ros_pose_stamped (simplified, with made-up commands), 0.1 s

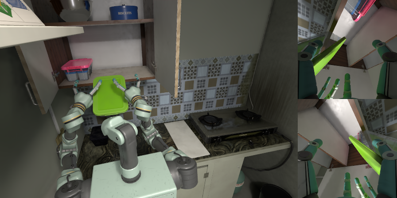R 510 -44 1563, 92 24 31, -6 87 -49, 136, tips 0 -76 147, 66 38 147, -65 38 147. L 516 155 1563, 91 -30 30, 12 87 48, 136, tips 0 76 147, 65 -38 146, -66 -38 147. Base. Camera -356 5 1864, 88 -19 -43, -23 -97 -4
right_pose: {position: {x: 0.5096, y: -0.0439, z: 1.5634}, orientation: {x: -0.227, y: 0.544, z: -0.114, w: 0.800}}
right_gripper: {position: 0.1357}
right_thumb: {thumb_x: 0.0000, thumb_y: -0.0760, thumb_z: 0.1468}
right_index: {index_x: 0.0658, index_y: 0.0381, index_z: 0.1465}
right_middle: {middle_x: -0.0653, middle_y: 0.0379, middle_z: 0.1466}
left_pose: {position: {x: 0.5155, y: 0.1551, z: 1.5633}, orientation: {x: 0.243, y: 0.539, z: 0.087, w: 0.802}}
left_gripper: {position: 0.1356}
left_thumb: {thumb_x: 0.0000, thumb_y: 0.0762, thumb_z: 0.1468}
left_index: {index_x: 0.0654, index_y: -0.0376, index_z: 0.1464}
left_middle: {middle_x: -0.0657, middle_y: -0.0378, middle_z: 0.1469}
base: {forward: 0.0000, left: 0.0000, turn_left: 0.000}

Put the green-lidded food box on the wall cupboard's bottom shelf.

right_pose: {position: {x: 0.5046, y: -0.0399, z: 1.6276}, orientation: {x: -0.223, y: 0.525, z: -0.108, w: 0.814}}
right_gripper: {position: 0.1351}
right_thumb: {thumb_x: 0.0000, thumb_y: -0.0756, thumb_z: 0.1468}
right_index: {index_x: 0.0586, index_y: 0.0470, index_z: 0.1466}
right_middle: {middle_x: -0.0656, middle_y: 0.0381, middle_z: 0.1465}
left_pose: {position: {x: 0.5112, y: 0.1508, z: 1.6274}, orientation: {x: 0.237, y: 0.517, z: 0.080, w: 0.819}}
left_gripper: {position: 0.1358}
left_thumb: {thumb_x: 0.0000, thumb_y: 0.0754, thumb_z: 0.1465}
left_index: {index_x: 0.0587, index_y: -0.0457, index_z: 0.1462}
left_middle: {middle_x: -0.0660, middle_y: -0.0379, middle_z: 0.1468}
